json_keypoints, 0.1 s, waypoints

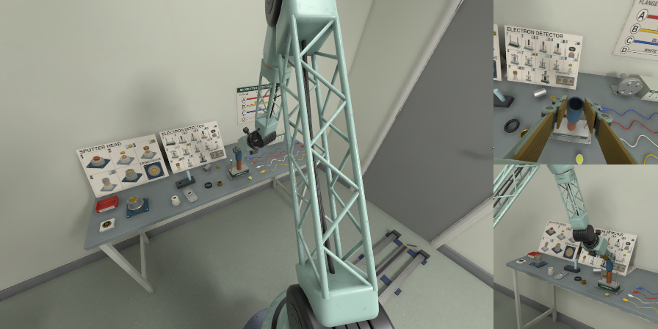R 867 -230 212, 77 0 -64, 0 -100 0, 43. Base. Camera 56 168 776, 69 -39 -61, -49 -87 0
{"arm": {"points": [773.9, -229.4, 288.2, 866.7, -198.2, 212.0, 866.4, -261.1, 211.8]}, "base": [0.0, 0.0, 0.000]}

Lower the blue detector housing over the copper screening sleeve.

{"arm": {"points": [773.6, -229.1, 287.1, 866.4, -202.9, 210.8, 866.4, -256.3, 211.2]}, "base": [0.1, -0.5, -0.001]}
